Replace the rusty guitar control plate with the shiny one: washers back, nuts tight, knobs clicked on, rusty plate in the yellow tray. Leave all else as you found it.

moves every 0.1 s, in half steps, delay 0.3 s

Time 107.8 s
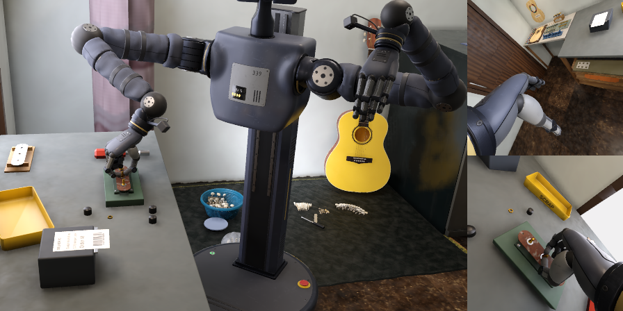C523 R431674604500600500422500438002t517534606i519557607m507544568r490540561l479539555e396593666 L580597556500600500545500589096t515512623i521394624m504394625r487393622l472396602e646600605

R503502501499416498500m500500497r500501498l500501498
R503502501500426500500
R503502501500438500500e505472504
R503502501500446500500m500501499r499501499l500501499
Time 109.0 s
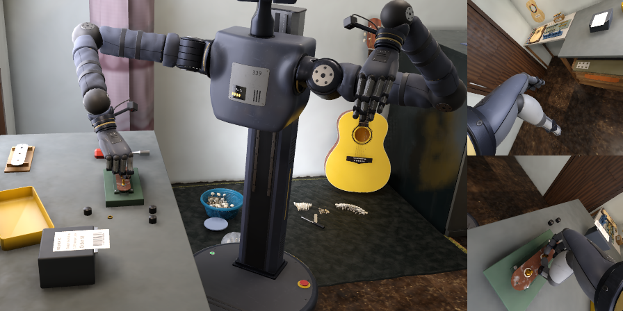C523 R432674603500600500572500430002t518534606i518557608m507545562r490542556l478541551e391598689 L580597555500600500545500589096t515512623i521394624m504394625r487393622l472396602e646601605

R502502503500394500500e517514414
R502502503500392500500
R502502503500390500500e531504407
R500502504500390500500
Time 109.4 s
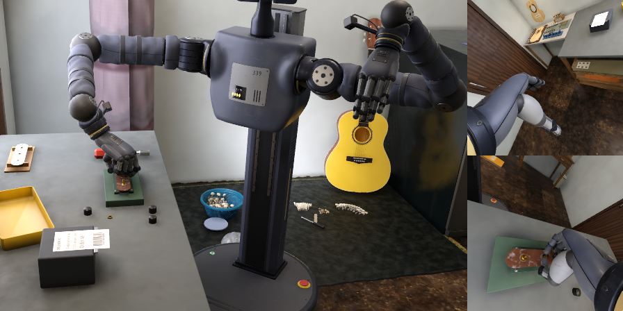C523 R432674603500600500599500484002t517534606i518557608m507545562r490542556l478541551e391603679 L580597555500600500545500589096t515512623i521394624m504394625r487393622l472396602e646601605

R500502504501392502500e539496419
R500502504499392503500
R499502503499390503500e534490445
R498502504499390503500
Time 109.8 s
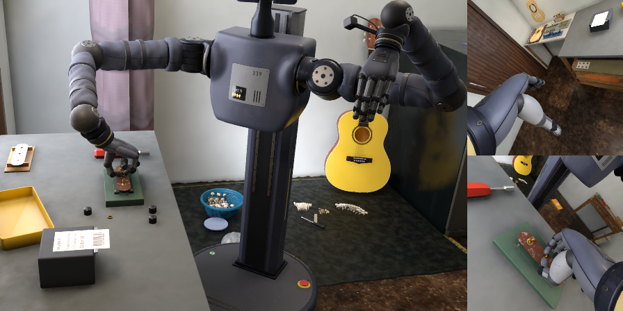C523 R433674604501600500578499562002t517534606i519557608m507545562r490542556l478541551e398604660 L580597555500600500545500589096t515512623i521394624m504394625r487393622l472396602e646600605

R498502504499392503500e525482465
R497502502501402502500
R498502501501440502500
hold
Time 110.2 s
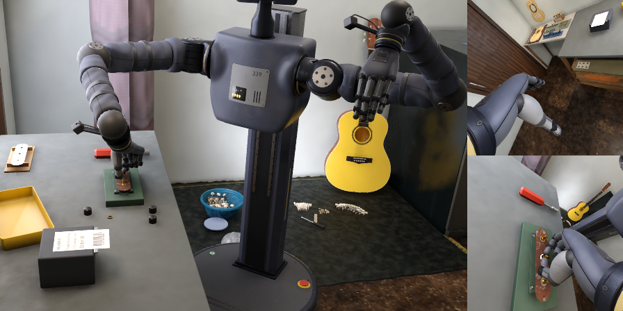C523 R432674604501600500497500600002t518534606i519557608m507545562r490542556l478541551e406601646 L580597555500600500545500589096t515512623i521394624m504394625r487393622l472396602e646600605

hold
hold
R498502501498506501500t500505498i501496499
R498502501498518501500t500501499i500499499
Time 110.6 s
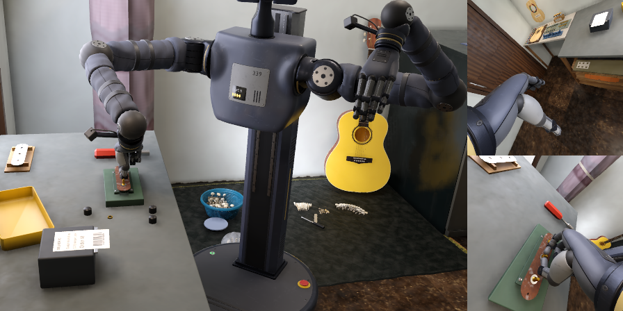C523 R432674605501600501471499596002t518534606i519557608m507545562r490542556l478541551e407600645 L580597556500600500545500589096t515512623i521394624m504394625r487393622l472396602e646600605

R500502500498554501500t500499500i500501500e494502509
R499502498498590501500t500497500i499503500
R497500499499606503500t500496500i499504500
R497500499499610503500e469510545
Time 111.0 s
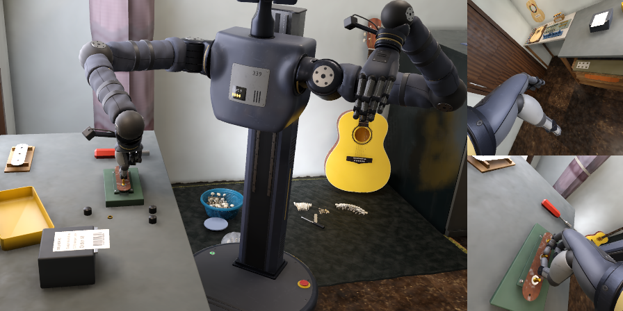C523 R433674605501600501490500600002t518534606i519557608m507545562r490542556l478541551e407601645 L580597555500600500545500589096t515512623i521394624m504394625r487393622l472396602e646600606

R498500497498610501500i500502500m500500501
R498500497498610501500t500501500i500502500m500499505r500499504l501498502e463504568
R499500498500610500500m500498507l501498505
R499498498498610501500m500498508r500499507e464498586
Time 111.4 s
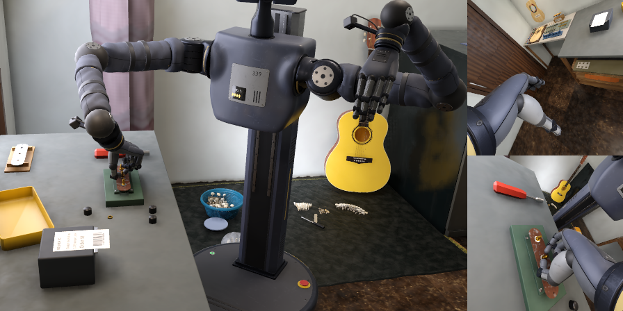C523 R433674604500600500566500575008t518530606i518561608m507545563r490542556l478541551e401604654 L580597555500600500545500589096t515512623i521394624m504394625r487393622l472396602e646600605

R497500499498610501500m499500506r500499505
R496498498497608499500m499501504r500499505l500500502e476486593
R496498498497604499500m500501503r500500502l500500502 Le497502499
R499498498498600501500m500500502r500500502
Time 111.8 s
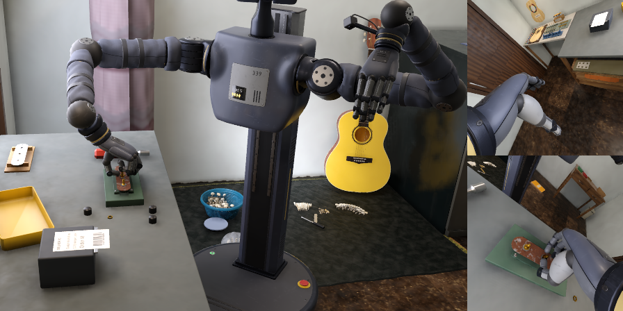C523 R432674604499600501600501502007t518531606i518562608m507543571r490541563l479539556e393604672 L580597556500600500545500589096t515512623i521394624m504394625r487393622l472396602e646600605

R500498500498586501500l501500502
R500500500497566499500e498474539
R500498500497556499500l500500502
R498500501500556500500l500500501
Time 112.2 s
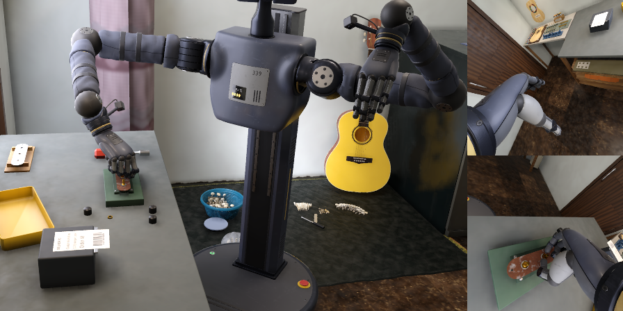C523 R432674604499600501575501434007t518531606i518562608m506543574r490540566l479539558e391599688 L580597556500600500545500589096t515512623i521394624m504394625r487393622l472396602e646601605

R501500502502556499500e499498517
R501500502500554500500e498524515
R498500501500554500500e497538514
R498500501500556500500e497542507
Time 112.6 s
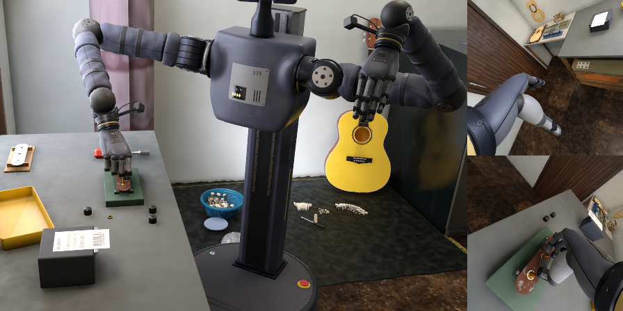C523 R432674604500600501546501411007t518531606i518562608m506543574r490540566l478539559e391594691 L580597556500600500545500589096t515512623i521394624m504394625r487393622l472396602e646601605

R498500501501568502500t500500501
R497500499500580500500
R499500498498590501500
R500500500498600501500
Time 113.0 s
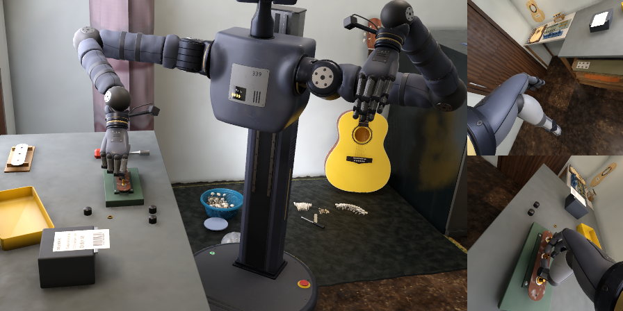C523 R432674604500600501497501400006t518532606i518562608m506543574r490540566l479539559e390602693 L580597556500600500545500589096t515512623i521394624m504394625r487393622l472396602e646600605

R500500500500606500500
R498500501501608502500e526512387
R498500501501610502500
R503500501503610501500e538504398
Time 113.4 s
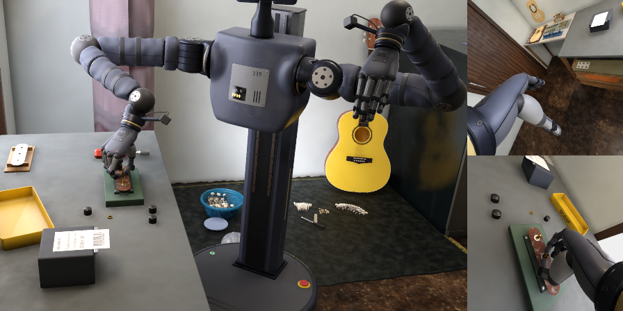C523 R431674604501600499430500428006t518532607i518562608m506543574r490540566l479539559e392606678 L580597556500600500545500589096t515512623i521394624m504394625r487393622l472396602e646600605

R504502502504608500500e544470404 Le500502500
R502500503503608501500e548444415
R501498502503588501500e542448438
R502496499503546501500
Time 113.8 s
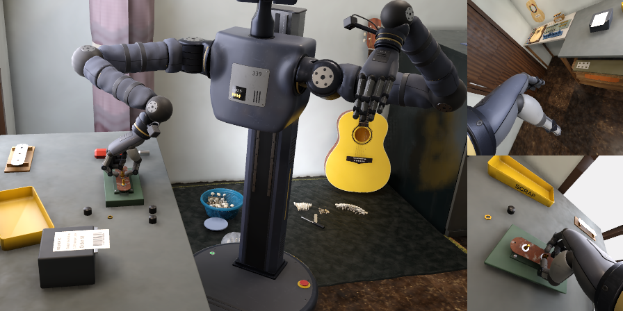C523 R432674604501600499400501493006t518532607i518562608m506543574r490540566l479539559e397608661 L580597556500600500545500589096t515512623i521394624m504394625r487393622l472396602e646600605

R500498500
hold
hold
R500500500500496500500t500505499i500495500
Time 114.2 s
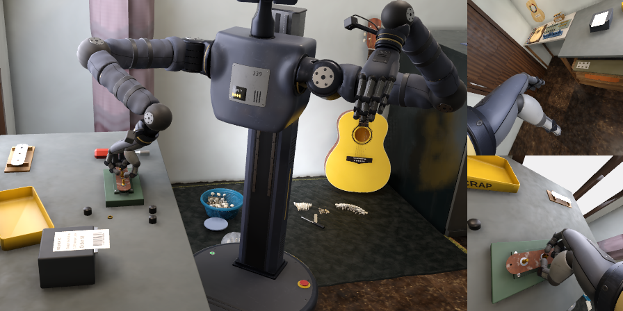C523 R432674604500600500409500542006t518532607i518562608m506543574r490540566l479539559e405599648 L580597555500600500545500589096t515512623i521394624m504394625r487393622l472396602e646601605

R500500500500492500500
R498500501500490500500
R498500501500486500500t500498500i501495500
R498500501500480500500i501495500
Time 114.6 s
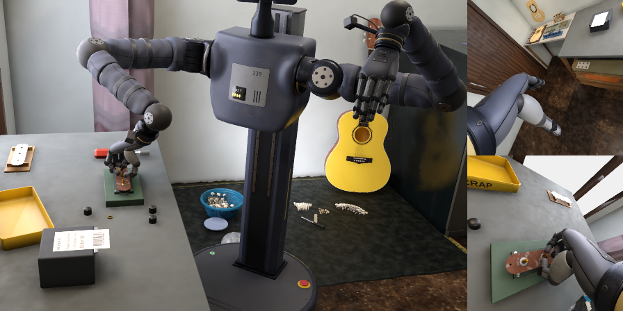C523 R432674604500600500408500540002t518535606i518559608m506543574r490540566l479539559e405599648 L580597555500600500545500589096t515512623i521394624m504394625r487393622l472396602e646601605

R498500501500472500500t500499499i500499499
R500500500500456500500t500503498i500498498m500500499r500500499l500500499e490484518
R501500497500438500500m500500497r500500497l501500498
R499500498500416500500t500505498i501496498l501500497e476480548
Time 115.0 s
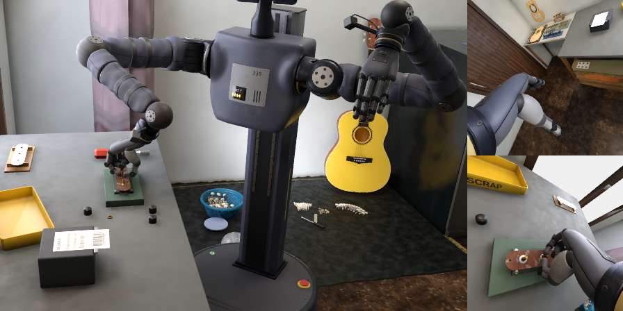C523 R431674605500600500403500525002t518533606i519556608m506543574r490540566l479539559e404598650 L580597556500600500545500589096t515512623i521394624m504394625r487393622l472396602e646601605

R499500498499400498500i501495498m500500497r500500497
R499500498499394498500t501505498i501494498m500500497r500500497l501500497e464486589
R500502500500392500500t501506497i501493497m500500497r500500497e463504603
R502502499500392500500m500500497r500500497l501501498
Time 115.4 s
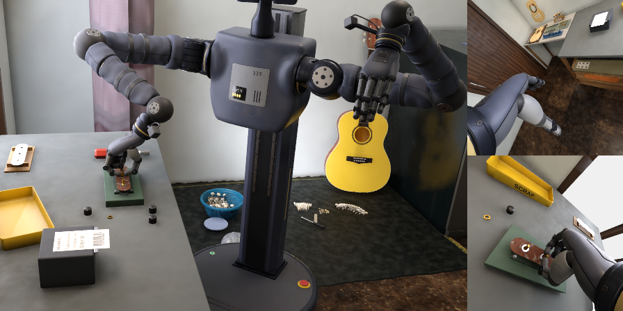C523 R431674604500600500403500474001t517534606i519557608m506543571r490540564l479539557e400595656 L580597555500600500545500589096t515512623i521394624m504394625r487393622l472396602e646601605

R502502499500394500500m500500497r500500497l500500498
R501502502500404500500
R501502502500416500500m500500497r500501497l500501498
R503502501502426499500
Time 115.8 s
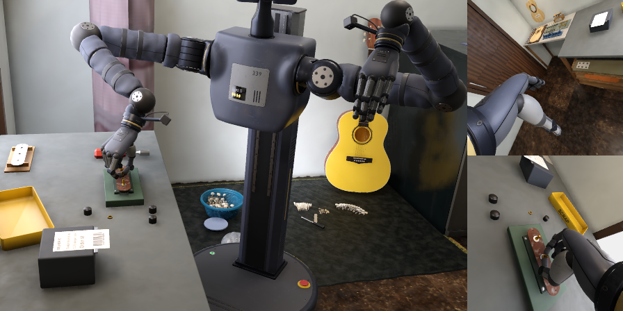C523 R431674604500600500463500407001t517534606i518557608m506543567r490540560l479539554e392595684 L580597556500600500545500589096t515512623i521394624m504394625r487393622l472396602e646601605

R501502502502440499500e505472504
R501502502499450498500m500501498r500501499l500501499
R501502502500452500500e503490493
R501502502502452499500e498516497
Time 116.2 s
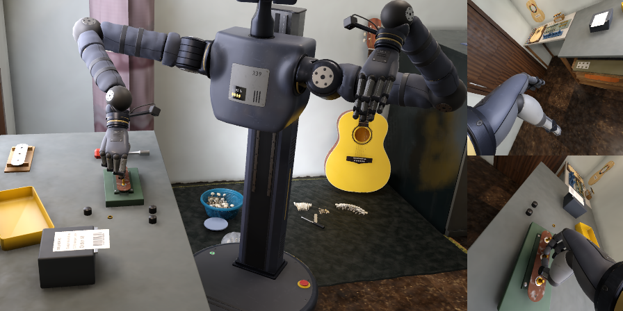C523 R432674603500600500519500402001t517534606i518557608m506543565r490541557l479540552e392591691 L580597555500600500545500589096t515512623i521394624m504394625r487393622l472396602e646601605

R500502500502450499500m500501499r499501499l500501499e492540503
R501502502500444500500e491556501
R501502502500440500500e495552492
R501502502500434500500e498552478
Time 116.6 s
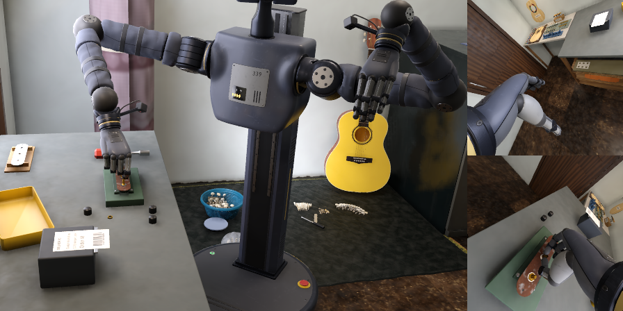C523 R432674603500600500549500413002t517534606i518557608m506544563r490541557l478541551e392591690 L580597555500600500545500589096t515512623i521394624m504394625r487393622l472396602e646600605

R501502502500416500500
R501502502500400500500
R501502502500392500500
R502502503500390500500e523506405
